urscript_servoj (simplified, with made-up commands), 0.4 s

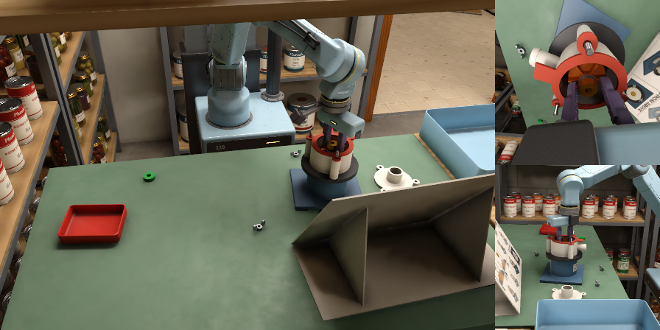R joints 8 35 42 82 -49 86 -106, 585 165 143, 0 -1 -100, 89 46 0, 31. Torso joints 422. Base. Camera 1390 -173 721, -78 14 -61, 17 98 1
servoj([0.1374, 0.6112, 0.7343, 1.4244, -0.8603, 1.5072, -1.8522])
rq_move(144)
set_torso([0.422])
set_base([0.000, 0.000, 0.0000])

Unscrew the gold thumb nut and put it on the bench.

servoj([0.0372, 0.5886, 0.5985, 1.4063, -0.7762, 1.4905, -1.0577])
set_base([0.000, 0.000, -0.0005])
